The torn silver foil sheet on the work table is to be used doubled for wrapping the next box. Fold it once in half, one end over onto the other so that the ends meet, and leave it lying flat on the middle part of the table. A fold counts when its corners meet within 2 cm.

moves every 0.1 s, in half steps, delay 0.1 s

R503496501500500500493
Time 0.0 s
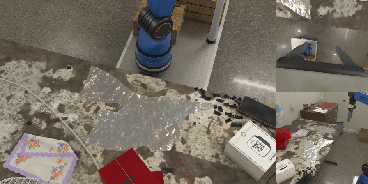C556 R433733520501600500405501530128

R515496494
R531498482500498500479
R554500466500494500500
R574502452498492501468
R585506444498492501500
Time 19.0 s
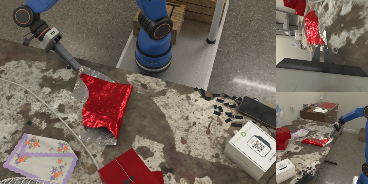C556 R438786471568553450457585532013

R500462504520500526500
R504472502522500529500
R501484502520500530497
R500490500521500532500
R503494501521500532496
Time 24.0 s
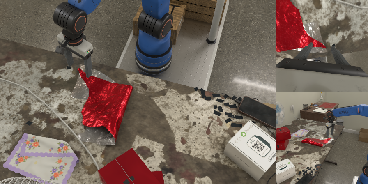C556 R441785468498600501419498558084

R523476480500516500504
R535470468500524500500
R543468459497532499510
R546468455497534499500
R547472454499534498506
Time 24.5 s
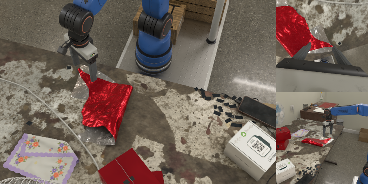C556 R449779460498600501432498574094

R547478454499534498500
R547482454499534498507
R547484454499534498500
R548490456499534498507
R546494455497534499500
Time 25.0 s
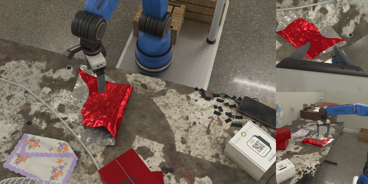C556 R461774447499600502460498591114

R546496455497534499508
R547496454497534499500
R547498454499534498505
R546500455499534498500
R546500455497534499500
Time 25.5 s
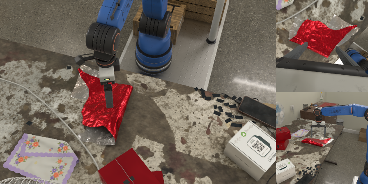C556 R473775434499600502491498600127

R547504454497534499500
R546510455499534498500
R539514464499528498500
R531522473497522499500
R516532484497512499500
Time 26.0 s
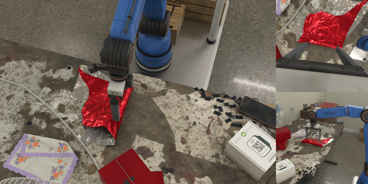C556 R484778423499600501521499598127

R507540496
R501534502
R498522501
R498516501
R498514501
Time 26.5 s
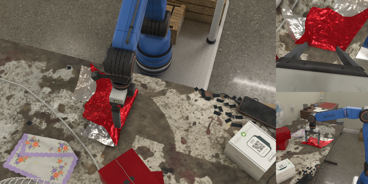C556 R485787421500600500524500597127

R499514503
R499514503
R499512503
R500512500
R500508500
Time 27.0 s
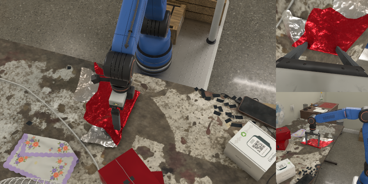C556 R484792422500600500524500597127

R500506500
hold
R501498502
hold
hold
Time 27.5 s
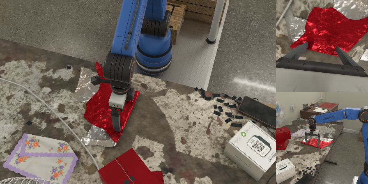C556 R484793421500600500524500597127

hold
R501500502
R501504502
R501502502500498500500
R500502500500494500500
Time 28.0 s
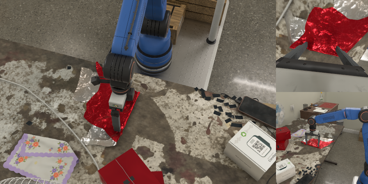C556 R484794422500600500524500597127

R502502499500492500500
R503502498500490500500
R502502496500488500500
R501502497500488500500
hold
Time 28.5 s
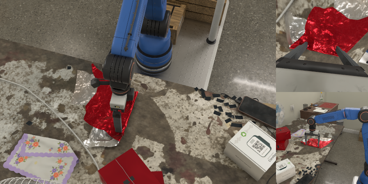C556 R484794421500600500516500599127

hold
hold
hold
hold
hold
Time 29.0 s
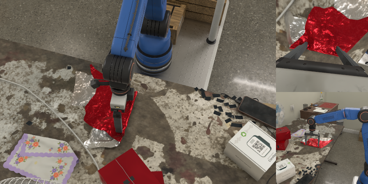C556 R484794421500600500514499599127

hold
hold
hold
hold
hold
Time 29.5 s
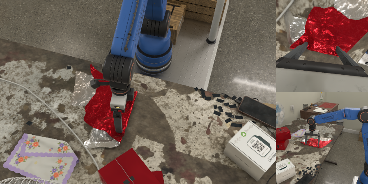C556 R484794421500600501514499599127

R503488501
R503470501
R501444502498498501500
R501432502
R501452502
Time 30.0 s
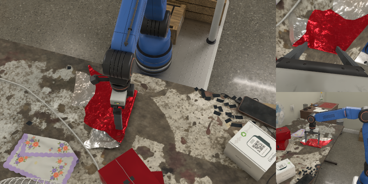C556 R484786421500600500514500599127

R501482502
hold
hold
R499498494499508498497
R494498485499518498489
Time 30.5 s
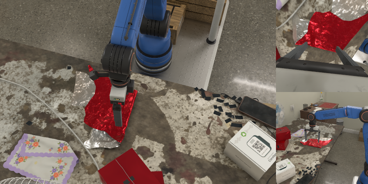C556 R484782421500600500514500599127

R490500478498526497500
R487500473495534496482
R483498471494538494500
R485500470494538494492
R485502470494536494500
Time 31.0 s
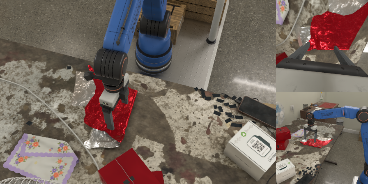C556 R480783414504600496542502591101

R483498471494536494493
R483498471494538494500
R485500470494538494492
R484500468494538494500
R485498470494538494493
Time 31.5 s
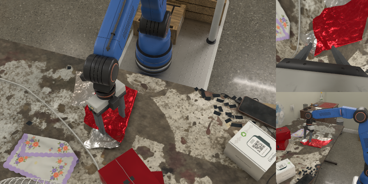C556 R476784405507599490571502570086

R483500471494536494500
R482500469494536494492
R484500468494538494500
R485498470495536496497
R487498478495528496500
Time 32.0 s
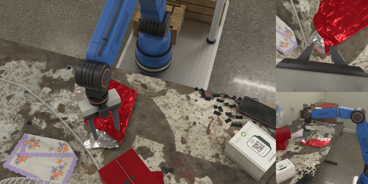C556 R471785396508598483591500541068

R491498484498520497500
R495496491499512498500
hold
R501494502498500501500
hold
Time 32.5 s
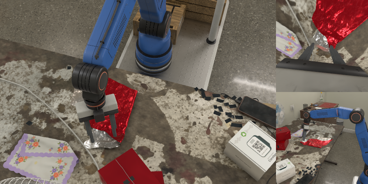C556 R469785393507598481596498528068

R504498502500500500503
R503516505500496500500
R505534509500492500500
R504532507500494500500
R502522503
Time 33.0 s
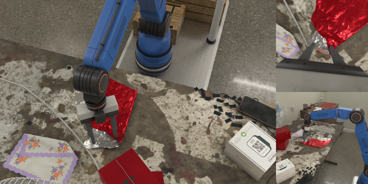C556 R469791394508598481595498532071

R501512502498500501497
R503506501
R503500501
R501500502502500499509
hold
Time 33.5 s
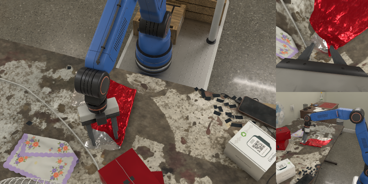C556 R469793394508598481595499532071

R503500501500500500500
hold
R503500501500500500490
hold
hold
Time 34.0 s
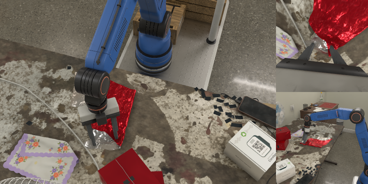C556 R469793394507598481595499532070

hold
hold
R501500502500500500510
hold
hold
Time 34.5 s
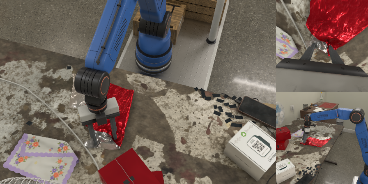C556 R469793394507598481595499532061

hold
hold
hold
hold
hold
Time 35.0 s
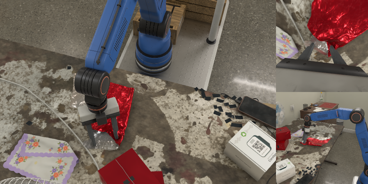C556 R469793394507598481595499532071

hold
hold
hold
hold
R503500498500504500505
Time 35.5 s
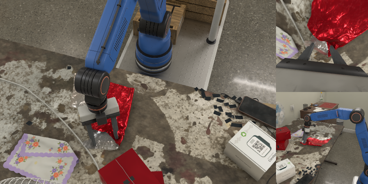C556 R469793394507598481595499532071

R506500499500510500509
R508500498500512500500
R508500498502512499514
R508500498502510499500
R508500498500508500500
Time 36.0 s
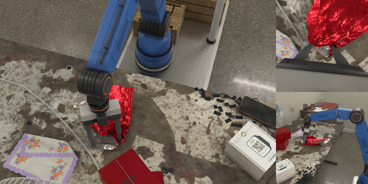C556 R470793394506598481597499524085

R507500500499506498500
hold
R503500501
hold
hold
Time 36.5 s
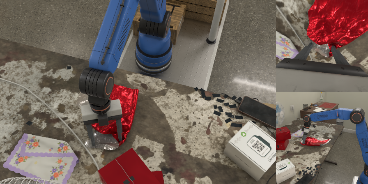C556 R471793394505598480598499520085

hold
hold
hold
R503492501
R503480501
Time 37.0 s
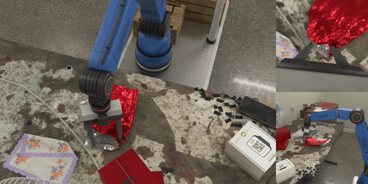C556 R471793394505598480598499520085

R503454501
R503438501
R501454502
hold
hold
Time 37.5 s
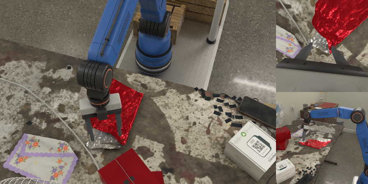C556 R471784393506598480598499520085

R503496501
hold
R504496502501498502495
R507496500501494502500
R512498500503490501486
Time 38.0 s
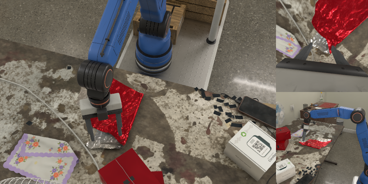C556 R472784394505598481598499522085

R515502503505486501500
R518508503505484501492
R518514503505484501500
R513520502504488502500
R508524502
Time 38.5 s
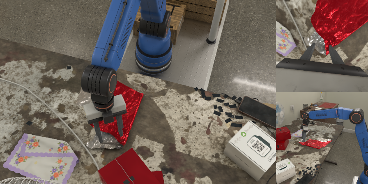C556 R475787394507599486594499534063

R504524502500498500500
R501520502
R500514500
R500508500
R503504501500504500505
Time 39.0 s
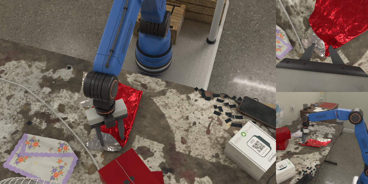C556 R476793394507599486593499536063

R504500500500510500500
R508500498500514500512
R511500498500516500500
R511500498500514500518
R510500497500514500500
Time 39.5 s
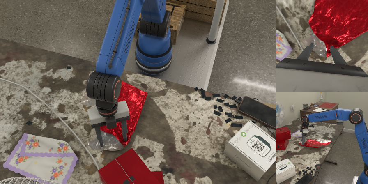C556 R477793393505599486597499526081

R508500498500514500506
R508500498499512498500
R508500498499508498500
R506500499500504500500
R504500502
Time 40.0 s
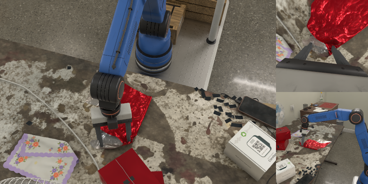C556 R479793392503599485599499516087

hold
hold
hold
hold
R503492501
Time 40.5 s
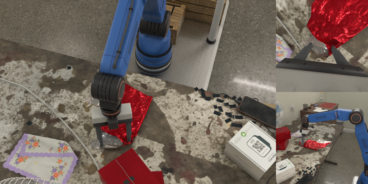C556 R479793392503599485599499516087

R503480501
R501454502
R501436502
R502454503
R501482502
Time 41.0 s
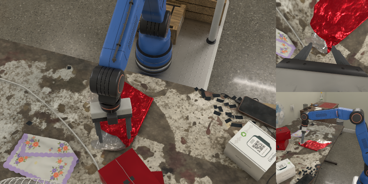C556 R479784392503599485599499516087

hold
hold
R502498503504506500494
R502498503507512500482
R503500505512516500500
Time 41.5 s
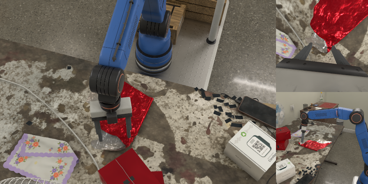C556 R479784393503599487599499513087

R502500508514520501471
R502510508516522500500
R501518506516520500500
R500526504512512500500
R501530502
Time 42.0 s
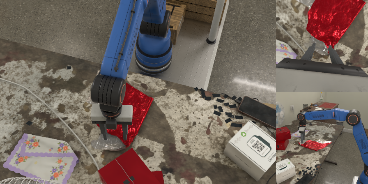C556 R479788394502600500600498495058

R501524502
R501518502
R501512502
R503508501498500501504
R503502501498502501500
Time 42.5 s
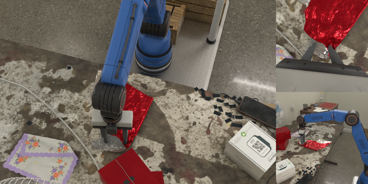C556 R479794394502600501600499494058

R504502500499504498511
R509502499
R512502500501504497516
R509502499
R509502499
